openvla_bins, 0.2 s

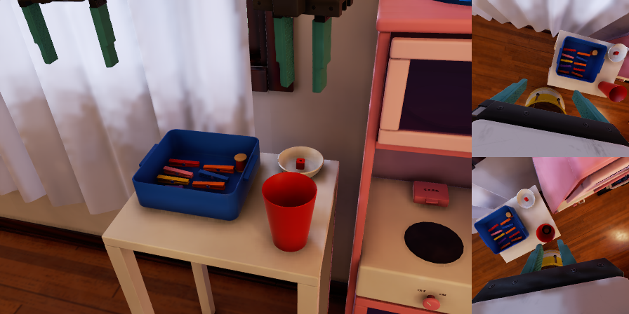R 91 -107 565, 11 78 61, 84 25 -48, 36. L -261 -168 698, 8 80 59, 95 11 -29, 110. Camera 581, -8 -80 -59

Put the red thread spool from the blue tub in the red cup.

117 129 162 132 146 136 83 128 128 128 128 128 128 255
